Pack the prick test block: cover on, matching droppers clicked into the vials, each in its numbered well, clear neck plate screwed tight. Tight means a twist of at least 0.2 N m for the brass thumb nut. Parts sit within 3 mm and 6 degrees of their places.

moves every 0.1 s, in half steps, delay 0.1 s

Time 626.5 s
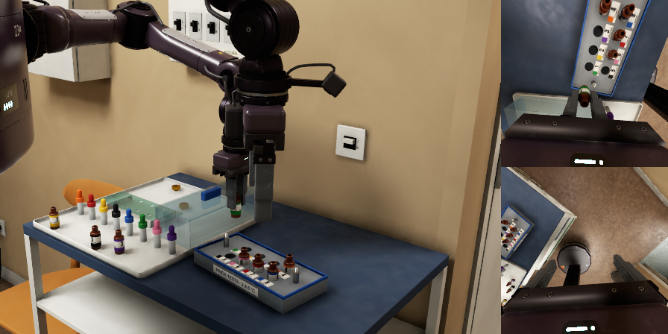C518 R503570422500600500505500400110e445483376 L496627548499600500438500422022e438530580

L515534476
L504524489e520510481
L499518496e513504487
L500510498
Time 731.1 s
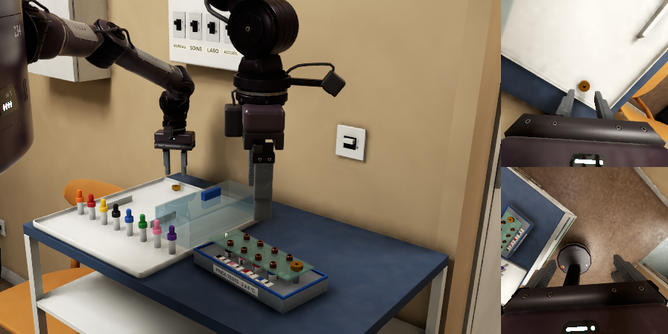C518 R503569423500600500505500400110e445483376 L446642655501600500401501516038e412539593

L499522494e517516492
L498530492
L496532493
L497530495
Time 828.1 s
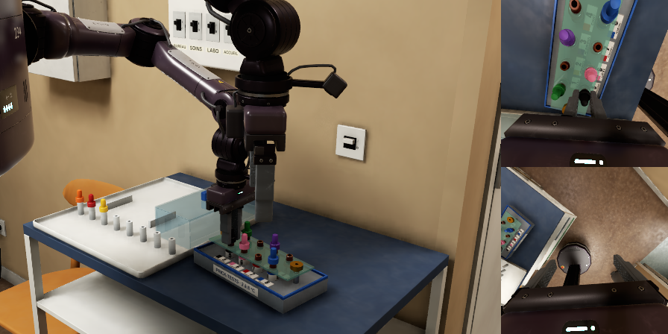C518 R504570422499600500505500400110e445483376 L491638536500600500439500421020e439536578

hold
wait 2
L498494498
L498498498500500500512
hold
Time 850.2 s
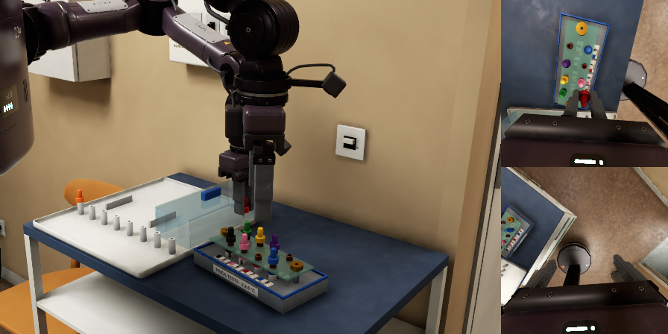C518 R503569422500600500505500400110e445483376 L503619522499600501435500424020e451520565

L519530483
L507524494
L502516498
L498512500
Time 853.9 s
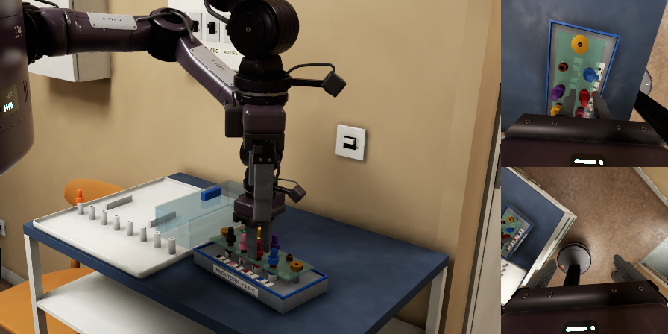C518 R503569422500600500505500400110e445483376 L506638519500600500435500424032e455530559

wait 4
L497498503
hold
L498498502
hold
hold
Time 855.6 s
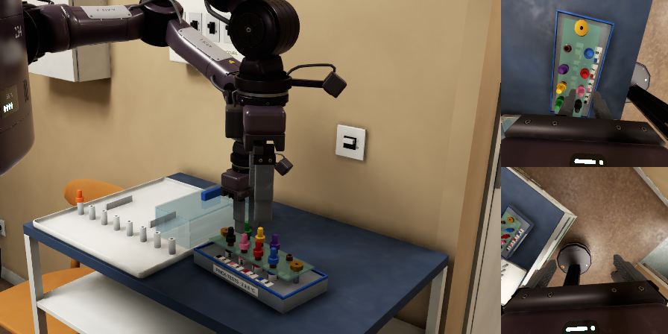C518 R503569422500600500505500400110e445482376 L495624527500600500435500424032e443522575

L410492565e427496566
L412494563e421500561
L412496563e414500556
L412498563
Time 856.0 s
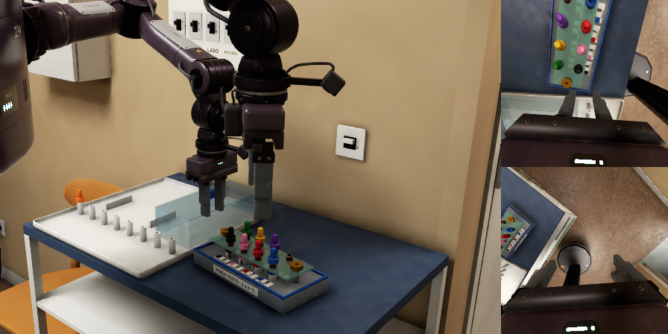C518 R503569422500600500505500400110e445483376 L473622544500600500435500424032e424522589

L412498563500498500500
L412500563
L412502563
L414502562500500502500
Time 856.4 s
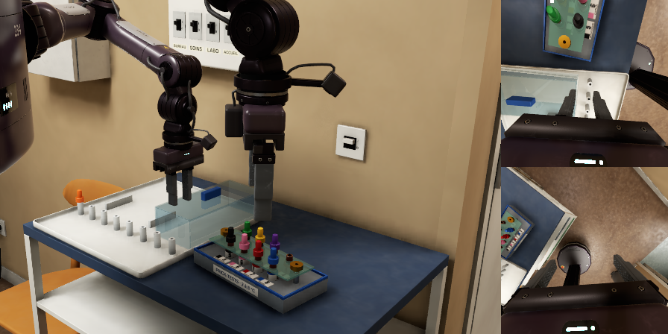C518 R503569422500600500505500400110e445483376 L457623556501600500436500424032e398527597

L414504562
L411504561e381518492
L411506561e383500483
L412506563e396486474
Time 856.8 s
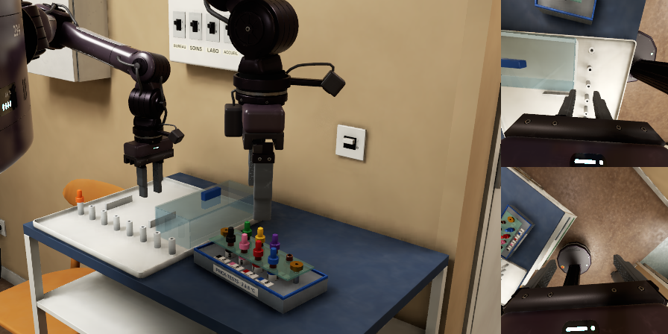C518 R503569423500600500505500400110e445483376 L437624570500600500435500424032e369530595

Re503500503 L414506564e407474468
L412508565500498500500e414476464
L412508563e421484458
L413510560
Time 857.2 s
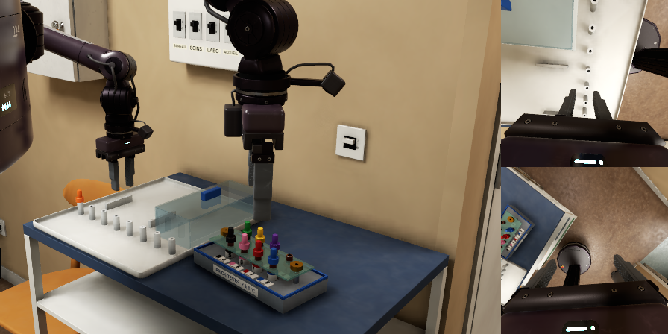C518 R503569422500600500505500400110e445483376 L418626584500600499436499423032e349526586

L413514560
L415514560
L422516556e464494469
L431516548502498500500
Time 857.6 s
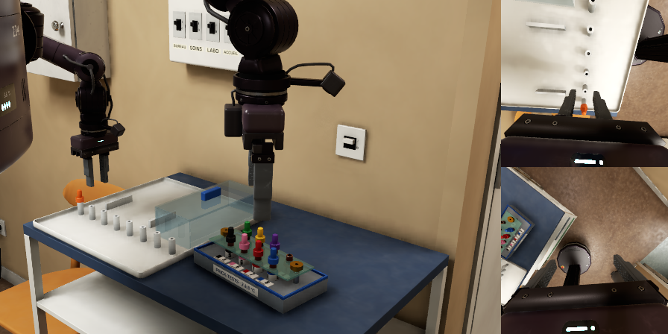C518 R503569422500600500505500400110e446483376 L397629600500600499436499423032e338522577

L448516534
L464512524
L478510513
L487508507
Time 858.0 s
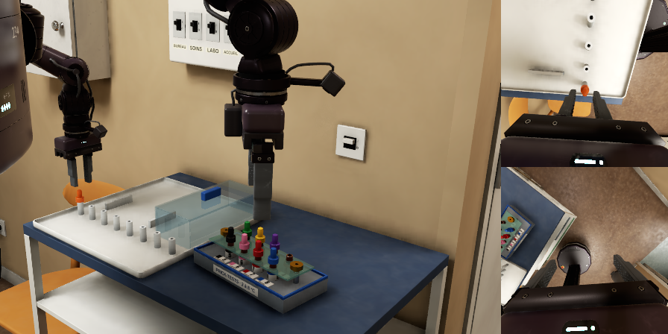C518 R503569423500600500505500400110e446483377 L389633606500600500437500423032e336521575

L492506502
L496506499
hold
hold
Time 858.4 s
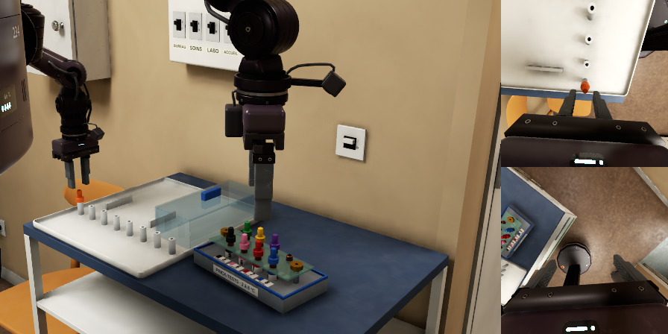C518 R503569422500600500505500400110e445483377 L388634606500600500437500423032e336522575

hold
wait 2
L499498496
hold
hold
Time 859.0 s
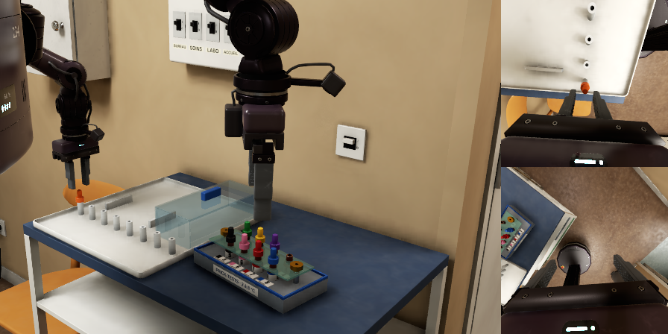C518 R503569422500600500505500400110e445483377 L388634606500600500437500423032e336522575

hold
L499514496
L499530496
L499536496
L499536496e511522512
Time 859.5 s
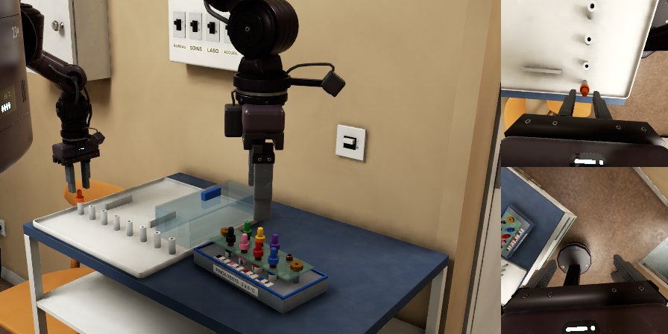C518 R503569422500600500505500400110e445483377 L389640606500600500437500423032e338523577

L498528498
L497516497
L497506497
hold
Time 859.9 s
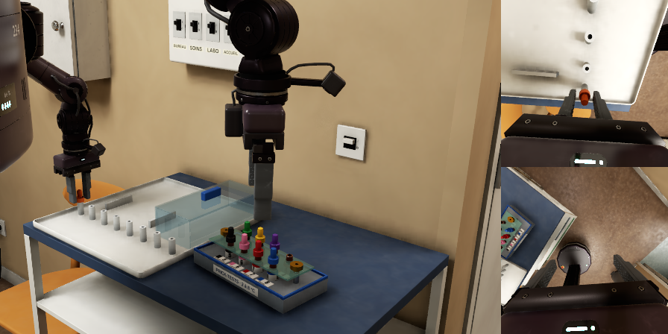C518 R503569423500600500505500400110e446483376 L388644606500600500437500423032e339526578

hold
L498498498500500500468
hold
hold
hold
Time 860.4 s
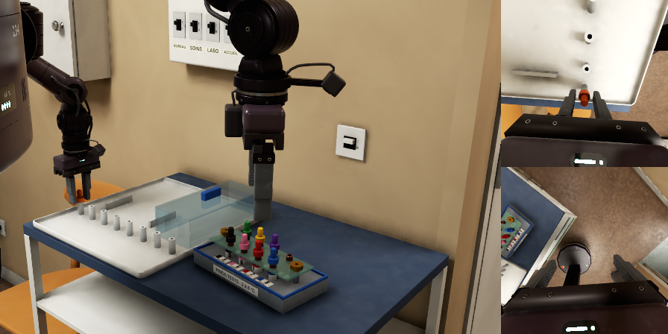C518 R503569423500600500505500400110e446483376 L388644606500600500437500423028e339526578

hold
hold
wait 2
L500480498
L500458498
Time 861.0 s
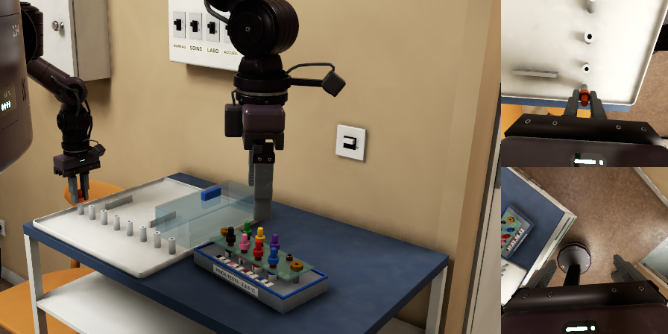C518 R503569423500600500505500400110e446483376 L389643606500600500437500423020e338525578

L497444497
L503440493e484482483
L521446483
L542454468
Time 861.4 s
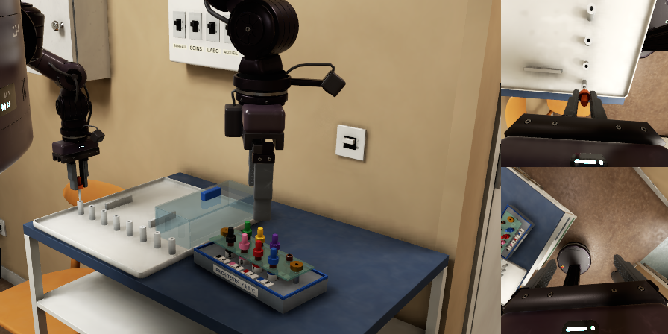C518 R503569422500600500505500400110e445483376 L390632605500600500437500422020e335521575

L566460455
L578464448
L584470444e544516539
L585474442
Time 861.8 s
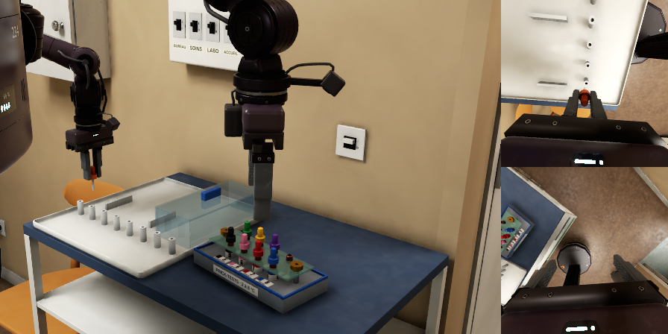C518 R503569423500600500505500400110e446483377 L407623594500600500437500422020e342522581

L585474440e572504549
L583476440500498500500e585490551
L585480440e597498548
L587482440e604508542
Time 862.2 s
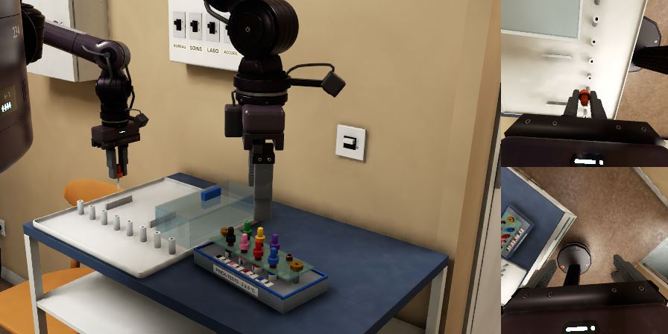C518 R503569423500600500505500400110e446483376 L424618583500600500437500422020e359522591

L585484440e604522534
L587484440
L587486440
L587486440
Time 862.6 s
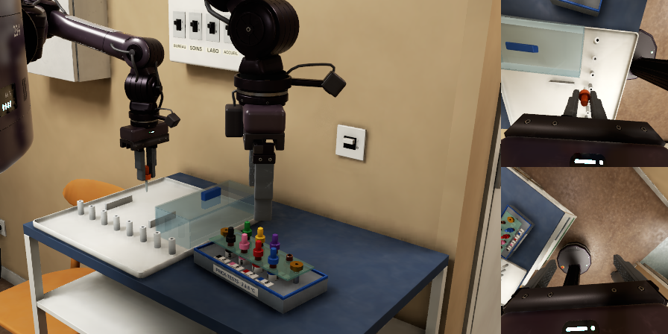C518 R503569423500600500505500400110e445483376 L444615570500600500438500422020e382527597

L585488440
L585488440
L585490440e615506481
L586492438e610492471
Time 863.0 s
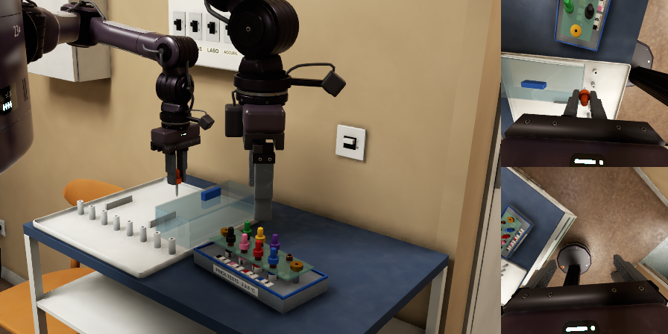C518 R503569422500600500505500400110e445483376 L466613555499600500438499422020e407530596

L587492440e608484462
Re503498505 L587496440e606472452
L585498440e600462443
L585500440e595456432
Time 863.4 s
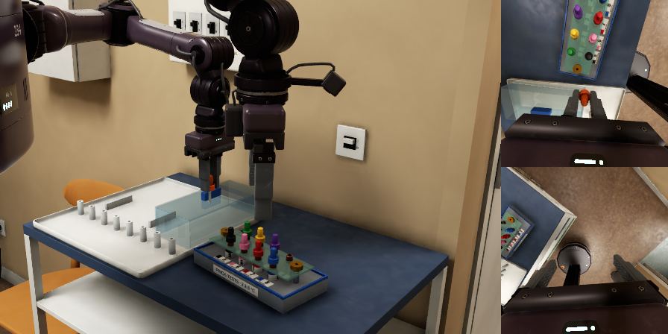C518 R503569422500600500505500400110e445482376 L484612544499600500437500422020e430524585

L585502440500498498500e589458423
L587506442e582470416
L585512442
L584518444
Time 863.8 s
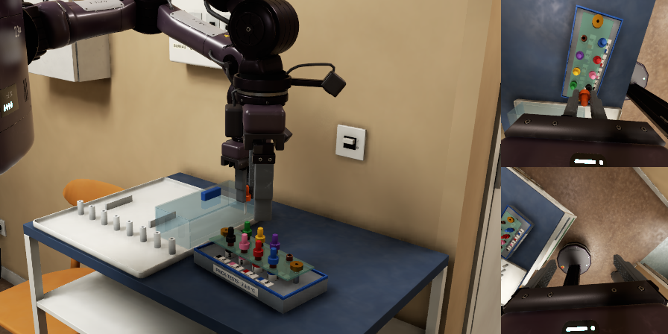C518 R503569422500600500505500400110e445483376 L504614532500600500438500421020e448518568

L573528449
L562534455
L541534470
L521530485
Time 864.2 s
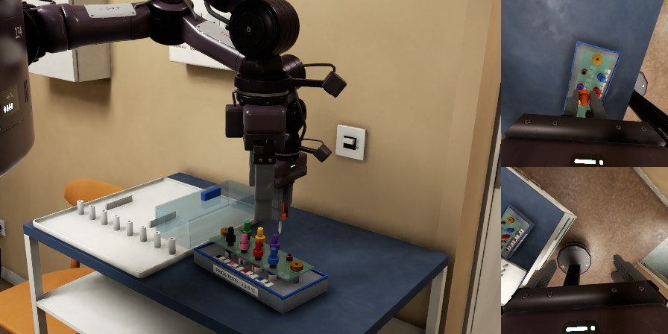C518 R503569422500600500505500400110e445483376 L520620521500600500438500421020e458524552

L507524494
L502516498
L498510500
L496508501
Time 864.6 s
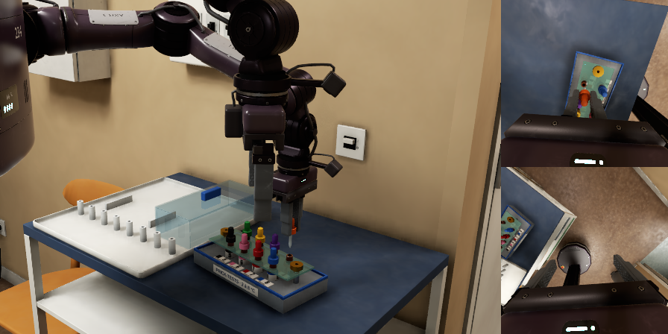C518 R503569422500600500505500400110e445483376 L522625519500600500438500421020e459526549

hold
hold
hold
hold
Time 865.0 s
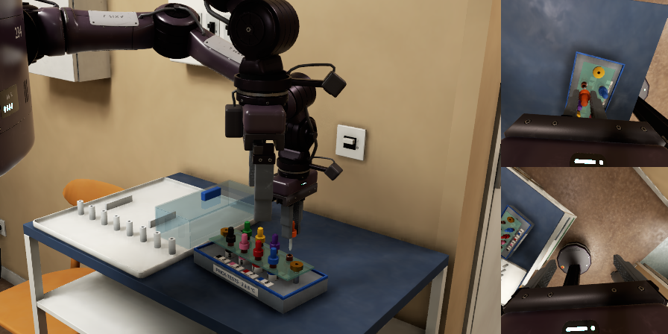C518 R503569422500600500505500400110e445483376 L522626519500600500438500421020e460527549

hold
L497498503
L495498503
L495498503
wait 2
